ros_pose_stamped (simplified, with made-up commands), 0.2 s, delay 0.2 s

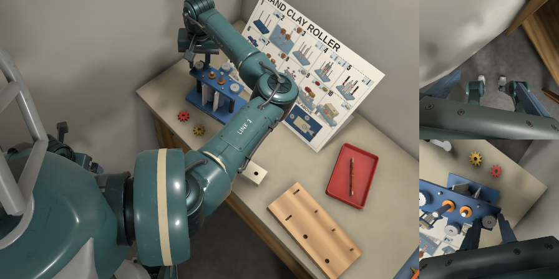R 546 -302 159, 0 0 -100, 14 99 0, 34. L 295 62 21, 17 -3 -99, -21 -98 -1, 110. Base. Camera -110 -255 981, 44 -6 -89, -8 -100 3
right_pose: {position: {x: 0.5461, y: -0.3019, z: 0.1586}, orientation: {x: 0.068, y: 0.998, z: -0.002, w: 0.001}}
right_gripper: {position: 0.0338}
left_pose: {position: {x: 0.2952, y: 0.0620, z: 0.0215}, orientation: {x: 0.991, y: -0.105, z: 0.086, w: 0.006}}
left_gripper: {position: 0.1100}
base: {forward: 0.0000, left: 0.0000, turn_left: 0.000}

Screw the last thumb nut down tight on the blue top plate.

right_pose: {position: {x: 0.5463, y: -0.3018, z: 0.1585}, orientation: {x: 0.029, y: 1.000, z: -0.001, w: 0.002}}
right_gripper: {position: 0.0228}
left_pose: {position: {x: 0.2951, y: 0.0623, z: 0.0214}, orientation: {x: 0.991, y: -0.105, z: 0.086, w: 0.006}}
base: {forward: 0.0000, left: -0.0001, turn_left: 0.000}
